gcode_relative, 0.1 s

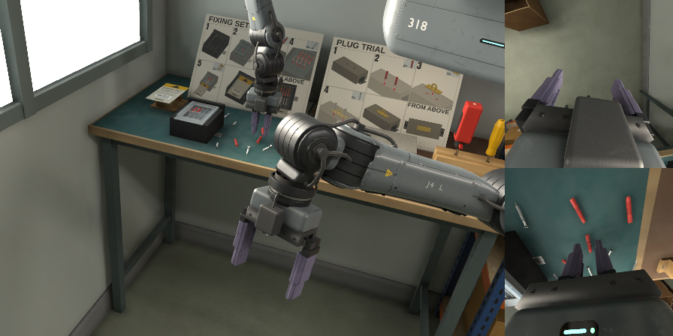R -73 -516 37, 0 0 -100, -40 92 0, 25. L 512 -45 165, 27 3 -96, 1 -100 -3, 94. Base. Camera 964 244 659, -69 -52 -51, -64 76 10

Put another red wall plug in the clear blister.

T1 G91 G1 X-0.2 Y-0.7 Z-5.9
